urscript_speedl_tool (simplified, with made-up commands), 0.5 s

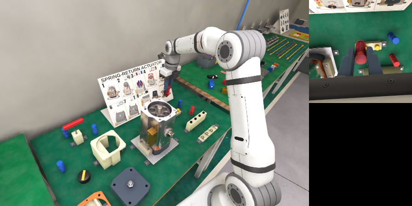R 117 523 758, 0 100 0, 73 0 68, 21. Base. Camera 1451, 5 65 76, 100 -8 0

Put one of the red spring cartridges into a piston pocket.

speedl(in_tool([-0.081, -0.144, -0.169, 0.00, 0.00, 0.00]), a=5)
rq_move(230)
set_base([0.000, 0.000, 0.000])
